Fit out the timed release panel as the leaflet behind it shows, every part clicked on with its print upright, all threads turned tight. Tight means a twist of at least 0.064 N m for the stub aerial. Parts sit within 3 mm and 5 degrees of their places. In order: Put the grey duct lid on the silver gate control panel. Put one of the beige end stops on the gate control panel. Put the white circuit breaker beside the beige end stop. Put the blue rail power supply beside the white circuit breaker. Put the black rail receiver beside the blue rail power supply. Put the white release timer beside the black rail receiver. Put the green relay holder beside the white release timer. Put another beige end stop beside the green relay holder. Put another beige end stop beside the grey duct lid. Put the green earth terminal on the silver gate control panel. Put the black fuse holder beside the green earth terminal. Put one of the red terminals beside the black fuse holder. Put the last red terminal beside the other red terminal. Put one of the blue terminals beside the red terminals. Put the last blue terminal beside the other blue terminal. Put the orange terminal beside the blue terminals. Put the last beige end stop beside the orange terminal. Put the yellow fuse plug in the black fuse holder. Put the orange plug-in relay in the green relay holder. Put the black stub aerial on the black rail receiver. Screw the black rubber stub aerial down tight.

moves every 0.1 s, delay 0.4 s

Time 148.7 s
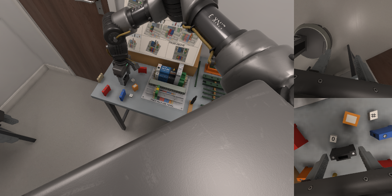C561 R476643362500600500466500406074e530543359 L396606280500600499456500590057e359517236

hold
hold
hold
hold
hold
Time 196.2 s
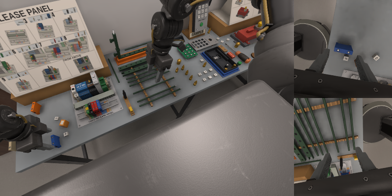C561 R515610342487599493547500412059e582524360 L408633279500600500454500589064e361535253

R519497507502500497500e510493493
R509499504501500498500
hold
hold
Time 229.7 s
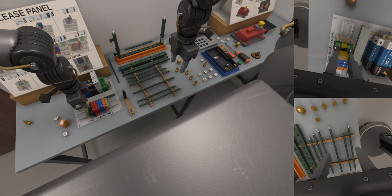C561 R539605350500600499545500411059e597516352 L439626315500600499458501591023e392528289

L500505500
L500505500
L500506500
L500506500
L499507500
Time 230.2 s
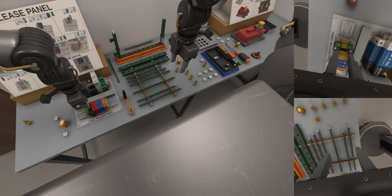C561 R539605351500600499545500411059e597516352 L439627315500600499457501590023e392529289

L499508500
L499509500
L499510500
L499510500
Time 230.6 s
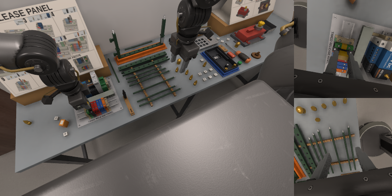C561 R539605351500600499545500411059e597516352 L439629315500600499457501590023e393530290

L499509500
hold
hold
L499505500
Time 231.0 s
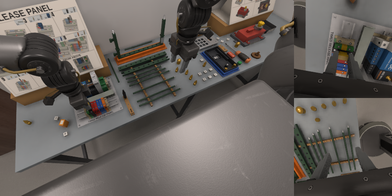C561 R539605351500600500545500411059e597516353 L439631315500600499457500590023e392532290

L499502500
L499499500
L499498500
L499497500
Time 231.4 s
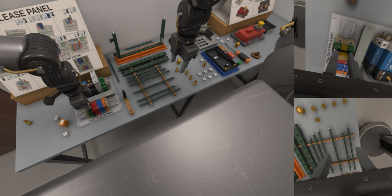C561 R539605351500600500545500411059e597516353 L438631316500600500457500590023e392532290

hold
hold
L500500500500500500500
hold
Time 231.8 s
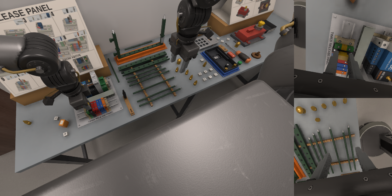C561 R539605350500600499545500411059e597516352 L439631315500600499457501590023e392532289

hold
hold
L500500500500500500510
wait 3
L500496499
L500488499
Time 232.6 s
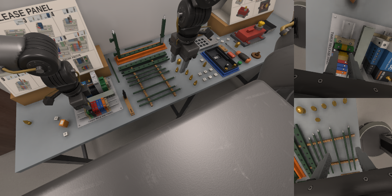C561 R539605351500600499545500411059e597516352 L439631315500600499457501590023e392532290

L496481498501502500500
L486478493501506500503
L475485486500511500506
L466501481500516500500
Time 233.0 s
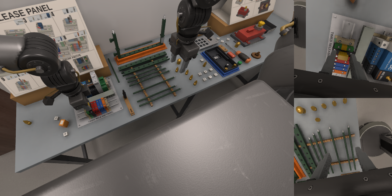C561 R539605350500600499545500411059e597516352 L439630315500600499457501590033e392532289

L461515478500518500503
L460521478500518500500e471510474
L462520479500518500500
L468516481500516500500
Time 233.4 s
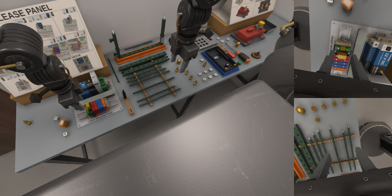C561 R539605350500600499545500411059e597516352 L433623312500600500465500594039e387526284

L474513484500512500500
L482509489501508500500
L488506494501505500500
L494503497500503501500
